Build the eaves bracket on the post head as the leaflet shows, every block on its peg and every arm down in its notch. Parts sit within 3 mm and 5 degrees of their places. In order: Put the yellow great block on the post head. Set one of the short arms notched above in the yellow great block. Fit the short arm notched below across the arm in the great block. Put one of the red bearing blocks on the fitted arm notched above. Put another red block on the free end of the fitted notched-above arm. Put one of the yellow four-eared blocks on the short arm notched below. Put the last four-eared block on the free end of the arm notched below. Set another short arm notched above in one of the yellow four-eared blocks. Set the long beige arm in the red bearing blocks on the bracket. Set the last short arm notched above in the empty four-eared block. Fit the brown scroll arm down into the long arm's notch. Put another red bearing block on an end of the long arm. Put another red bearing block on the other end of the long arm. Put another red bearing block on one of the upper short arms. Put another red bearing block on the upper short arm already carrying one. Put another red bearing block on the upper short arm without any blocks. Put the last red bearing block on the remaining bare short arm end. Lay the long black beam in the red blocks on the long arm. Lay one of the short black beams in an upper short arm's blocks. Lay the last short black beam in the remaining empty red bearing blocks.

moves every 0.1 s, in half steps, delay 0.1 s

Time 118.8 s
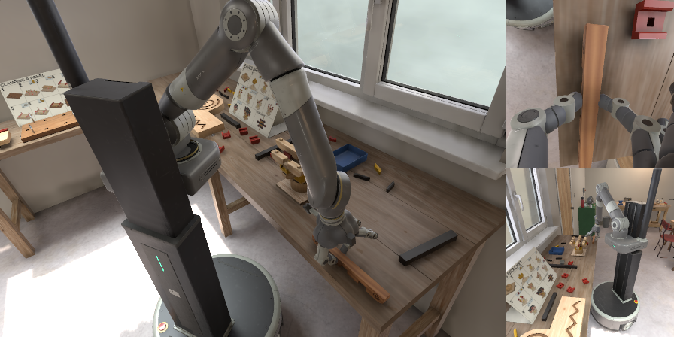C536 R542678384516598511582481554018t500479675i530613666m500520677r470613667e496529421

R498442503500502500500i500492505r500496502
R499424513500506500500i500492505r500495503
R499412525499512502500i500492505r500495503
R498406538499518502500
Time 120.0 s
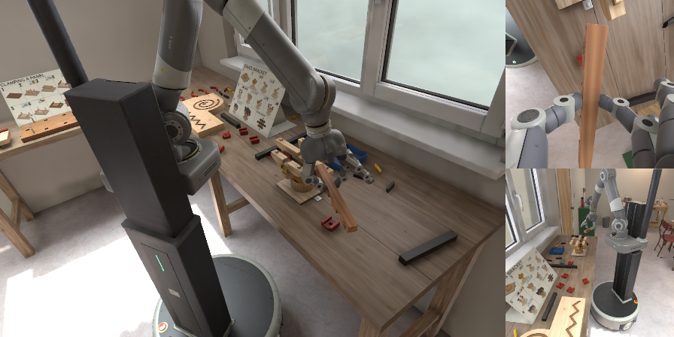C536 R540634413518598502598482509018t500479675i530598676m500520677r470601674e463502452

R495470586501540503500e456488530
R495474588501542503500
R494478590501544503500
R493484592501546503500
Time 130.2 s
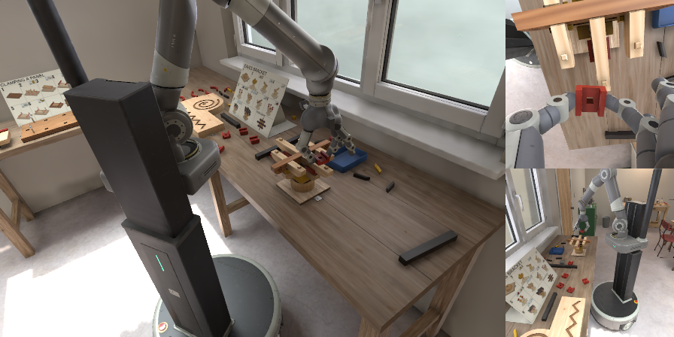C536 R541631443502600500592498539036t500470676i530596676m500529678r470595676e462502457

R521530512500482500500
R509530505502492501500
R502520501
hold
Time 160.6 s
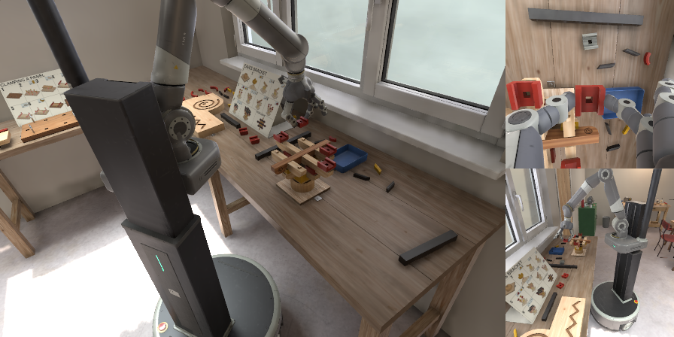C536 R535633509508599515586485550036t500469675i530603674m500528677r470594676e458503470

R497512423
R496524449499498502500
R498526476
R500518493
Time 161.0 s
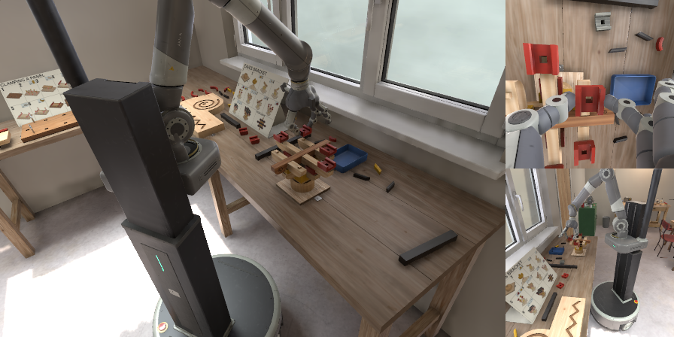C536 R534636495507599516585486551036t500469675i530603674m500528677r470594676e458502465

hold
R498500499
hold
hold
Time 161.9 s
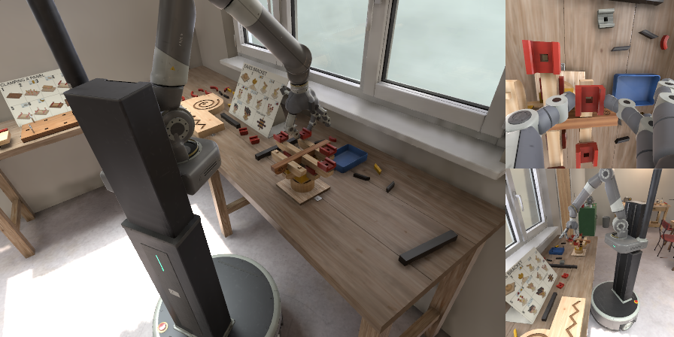C536 R534637494507599515585486552036t500469675i530603674m500528677r470594676e459502465

R500512500500500500500
R500514500
R500514500
hold
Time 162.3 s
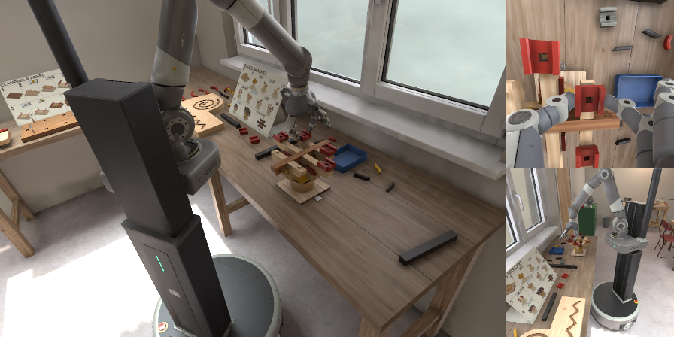C536 R534640494507599514584487552036t500469675i530603674m500528677r470594676e460503466

R500502500
hold
hold
Rt500513496i500504497m500481494
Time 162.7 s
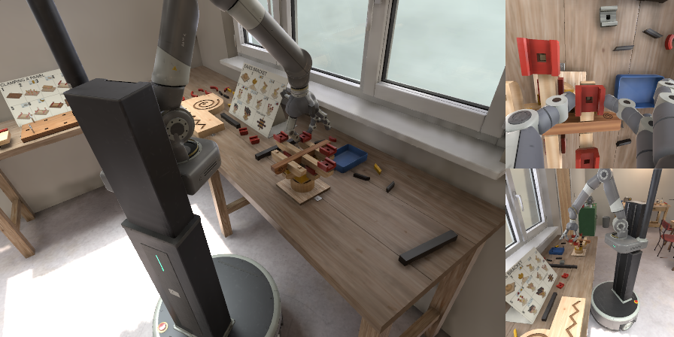C536 R534641494507599514584487552036t500469675i530603674m500528677r470594676e461503466

R500498500t500504499i500502499m500493499
Rt500499500i500501500m500501500
R500498500t500498500m500502500
R500496500t500497500m500503500
R500492500t500496500i500499500m500503500
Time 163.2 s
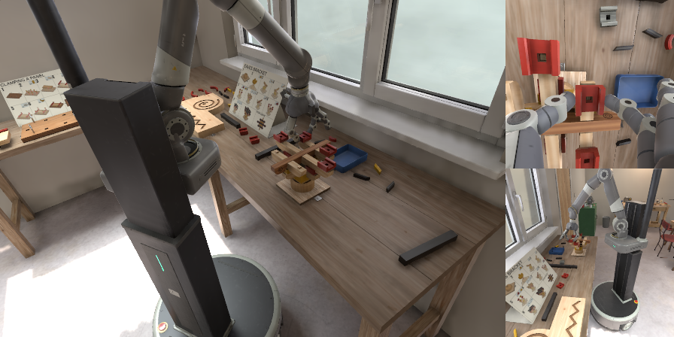C536 R534640494507599514584487552041t500467676i530603674m500531678r470594676e461503466

R500482500t500487500i500511493m500512500r500513493
R499472502t500489500i500514491r500517491
R498464511500494500500i500513491r500522488
R495460523500486500500i500508494r500515491
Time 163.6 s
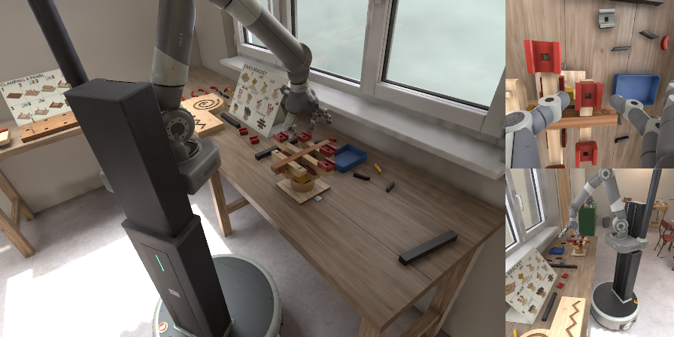C536 R534636495507599514584486553061t500457676i530613667m500541678r470607669e458502465

R491466546497470501500i500508493r500512491
R484476570496454502500i500508493r500507494
R480490586497444501500i500505496r500505496
R477500589497442501500r500505496
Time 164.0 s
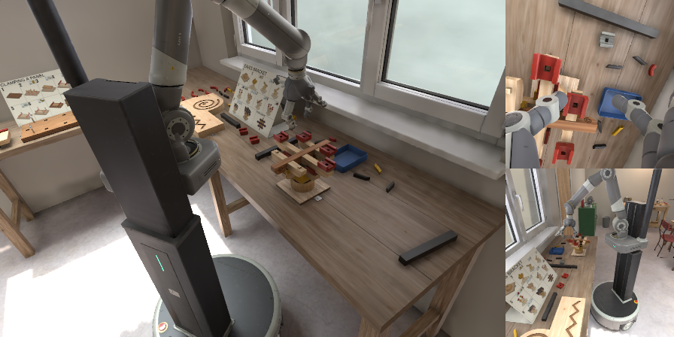C536 R531629507503599514567488573065t500455676i530619662m500543678r470620661e456501466

R473508587497442501500i500505496r500503497
R471512586497440501500
R467518585498440499500r500502498
R464520583498442499500r500504497
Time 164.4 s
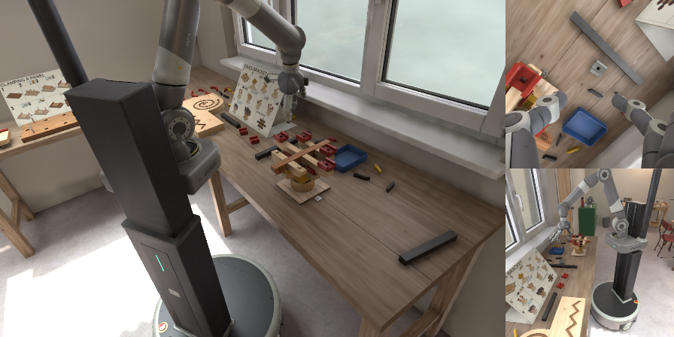C536 R525631526497599511527490596065t500455676i530624658m500543678r470622660e460504472

R463522580498442499500
R458524580499440497500r500502498
R456526576499440497500
R454526575499442497500
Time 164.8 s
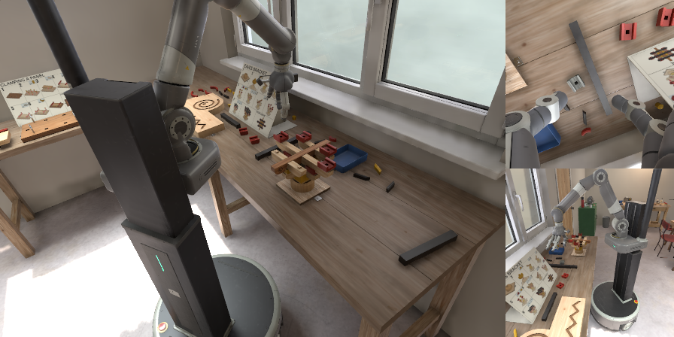C536 R516636543494600507481492598065t500455676i530623659m500543678r470625657e464508481

R451530573499442497500
R446532573499442497500
R445532572499442497500
R444534569500442496500
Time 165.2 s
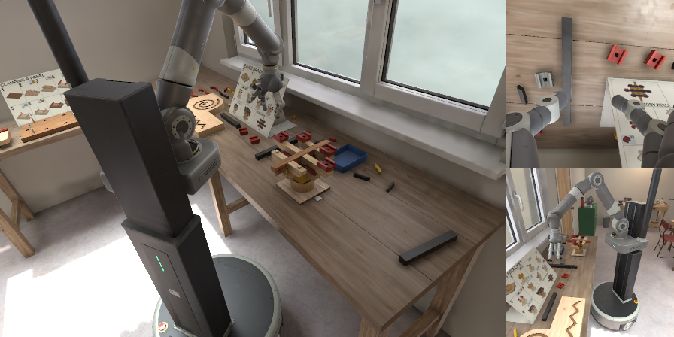C536 R505643560493600503440494580065t500455676i530623659m500543678r470625657e467514490

R441538567502440497500
R437538565502440497500
R434540563502442497500
R430544561502442497500
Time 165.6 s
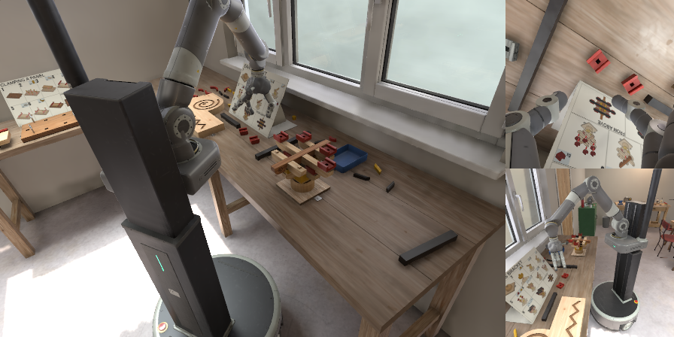C536 R492651574495600500411496545065t500455676i530623659m500543678r470625657e468520500

R431548559502442497500
R431550556502444497500
R435552549504448498500
R441552539503456499500
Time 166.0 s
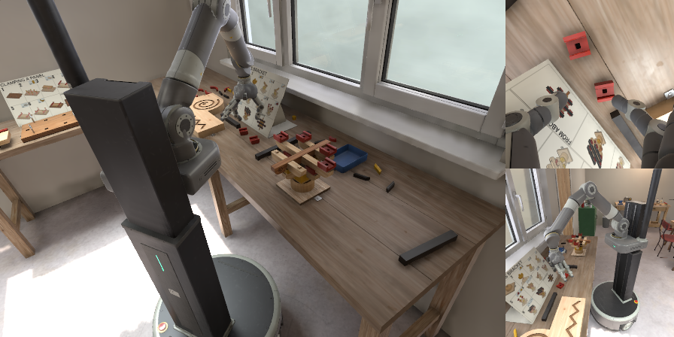C536 R477662587497600499400497502065t500455676i530623659m500543678r470625657e467529511

R461544526503472499500
R480532514503486499500
R492516505
R500504500500498500500
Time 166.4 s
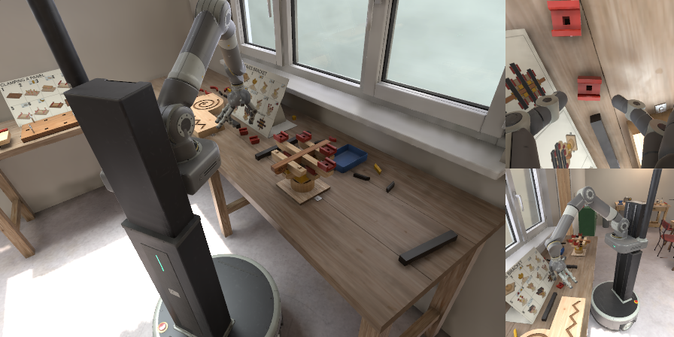C536 R469671592498600500401498483065t500455676i530623659m500543678r470625657e466536518

R501500498
hold
R500502500t500504500m500496500
R502520501t500505500m500495500
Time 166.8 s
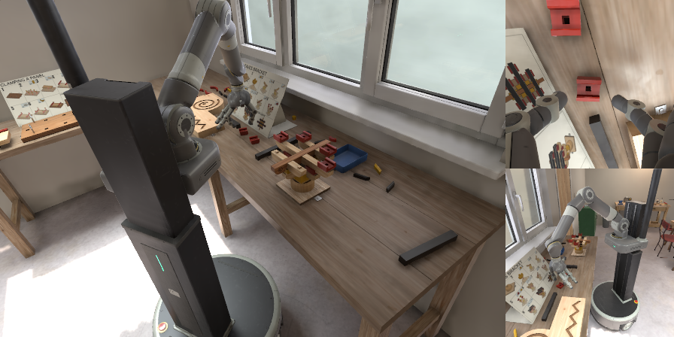C536 R469671592498600500402498483065t500455676i530623659m500543678r470625657e466536519

R500538500
R500544500t500505500m500495500
R500536500t500505500m500495500
R500526500m500495500
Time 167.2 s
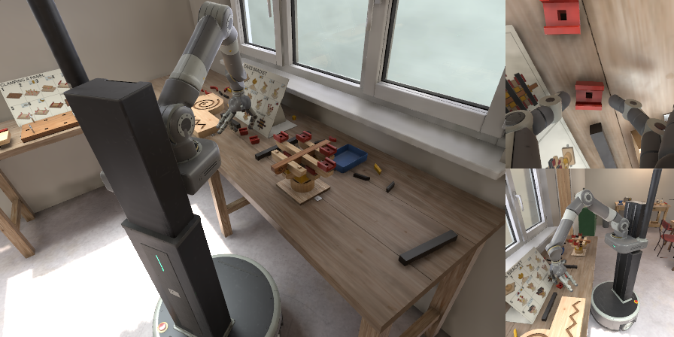C536 R469679592498600500402498483054t500460676i530623659m500537678r470625657e466540521

R500516500t500505500m500495500
R500508500t500505500m500495500
R498506499t500505500m500496500
Rt500505500m500496500
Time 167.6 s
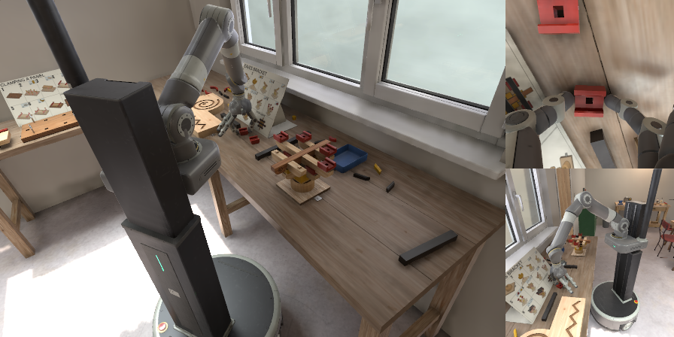C536 R469682592498600500402498483042t500466676i530623659m500531678r470625657e467543523

Rt500505500m500496500
Rt500500501m500500501
Rt500506498i500500499m500491497r500497502
Rt500512496i500496503m500480493r500493506
R500498500t500517494i500493506m500473490r500493506
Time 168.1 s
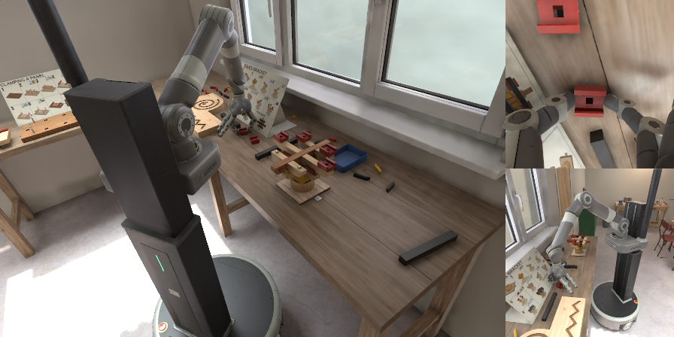C536 R469682592498600500402498483038t500468676i530621660m500529678r470623658e467543523

R500492500i500493505m500475491r500492506
R500480500t500517495i500495504m500475491r500492506
R502468497i500495503r500492506
R509452489500504500500i500493504r500492505
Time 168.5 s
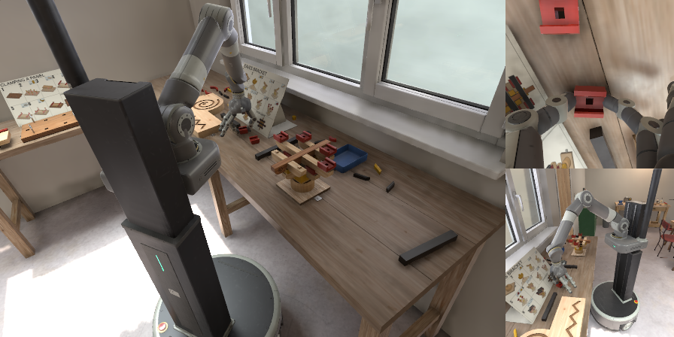C536 R469679592498600500402498483036t500469675i530612667m500528677r470613666e467541522

R519442476500508500500i500495503r500492505
R534434460500512500500i500493504r500492505
R545432441499514502500i500493504r500492505
R551436431499518502500r500492504
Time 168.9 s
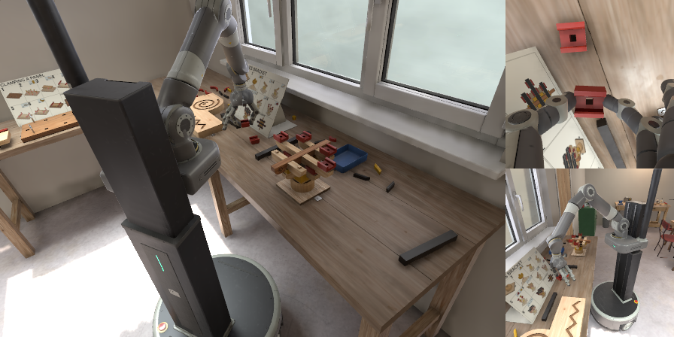C536 R475666585498600501401499489036t500469675i530605672m500528677r470604672e467532514

R555442426500520500500i500495502r500495502
R553448424498520499500
R552452422497520501500i500497501r500497501
R553454417497522501500i500496502
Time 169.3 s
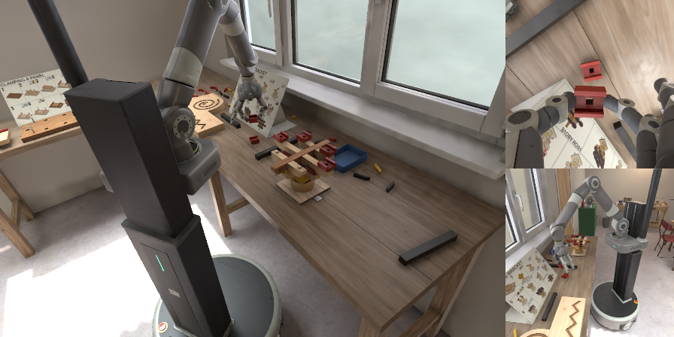C536 R486654569499600501400499504036t500469675i530598675m500528677r470598675e468520499

R551456416499522502500
R549458415499522502500
R548460412497522501500
R545462410498522499500
